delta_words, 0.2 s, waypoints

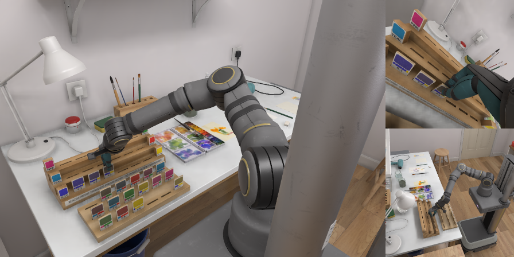R -264 562 734, -3 100 2, -53 -3 85, 0, tips 13 32 105, 18 43 106, 4 46 105. Base. Camera 634, 1 49 87, 100 -2 0

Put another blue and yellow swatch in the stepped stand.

R down 2 open 1t501505498i499497499m500498499 B500500500
